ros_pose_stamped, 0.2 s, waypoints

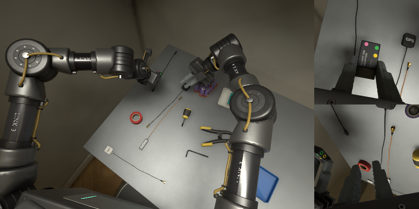R 644 -104 125, -28 64 -71, -30 -77 -57, 20. L 648 39 125, 46 -19 -87, -37 -93 0, 29. Base. Camera 223 -128 793, 39 17 -90, 24 -97 -7
right_pose: {position: {x: 0.6436, y: -0.1041, z: 0.1253}, orientation: {x: -0.921, y: 0.094, z: 0.188, w: 0.328}}
right_gripper: {position: 0.0195}
left_pose: {position: {x: 0.6484, y: 0.0386, z: 0.1254}, orientation: {x: 0.948, y: -0.184, z: 0.255, w: 0.050}}
left_gripper: {position: 0.0293}
base: {forward: 0.0000, left: 0.0000, turn_left: 0.000}

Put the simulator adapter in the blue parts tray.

right_pose: {position: {x: 0.6432, y: -0.1054, z: 0.1261}, orientation: {x: -0.921, y: 0.094, z: 0.188, w: 0.329}}
left_pose: {position: {x: 0.6482, y: 0.0372, z: 0.1257}, orientation: {x: 0.948, y: -0.184, z: 0.255, w: 0.049}}
left_gripper: {position: 0.0000}
base: {forward: -0.0005, left: 0.0000, turn_left: -0.096}
